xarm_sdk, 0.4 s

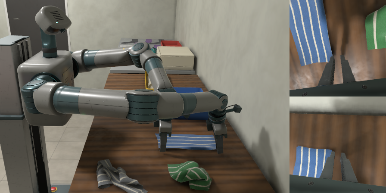R 806 -186 29, 22 20 -95, -3 -98 -21, 18. L 559 -180 31, 0 22 -98, -2 -98 -22, 18. Base. Camera 449 -1203 676, 2 93 -37, 100 -2 2
right.set_servo_cartesian([806.4, -185.9, 28.8, -167.6, -12.3, -4.2])
right.set_gripper_position(121)
left.set_servo_cartesian([558.7, -179.8, 30.8, -167.4, 0.2, -1.3])
left.set_gripper_position(121)
base.move(0.0, 0.0, 0.0)

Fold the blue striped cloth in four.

right.set_servo_cartesian([806.7, -190.9, 34.7, -169.2, -12.3, -3.8])
left.set_servo_cartesian([558.4, -185.5, 36.4, -169.3, 0.2, -1.3])
